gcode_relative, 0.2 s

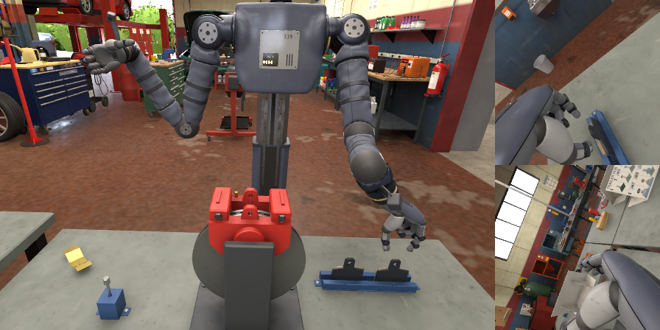R 323 -448 538, 76 64 13, 65 -72 -24, 96, tips 15 -12 123, 21 106 124, 4 106 125, -13 107 122, -28 104 102. L 545 285 129, 0 0 -100, 3 -100 0, 24, tips 15 -19 125, 15 -74 126, 6 -43 74, -10 -40 66, -22 -39 60. Base. Camera 1110 -53 568, -92 -4 -40, -5 100 2

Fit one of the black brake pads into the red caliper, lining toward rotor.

T2 G91 G1 X-0.4 Y1.1 Z-23.6 A0.0 B0.0 C0.0 S24.3
